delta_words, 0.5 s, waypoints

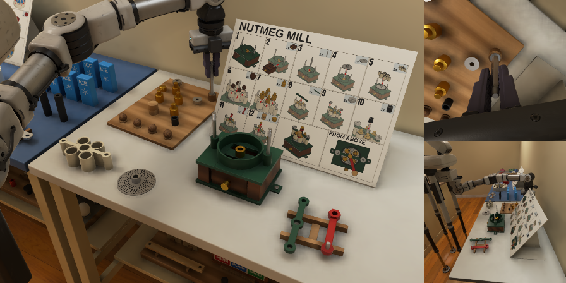R -8 546 1052, 0 100 0, 95 0 31, 11. Base. Camera 645, -1 60 80, 100 1 0

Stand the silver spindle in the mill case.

R right 1 up 23 away 1 close 11
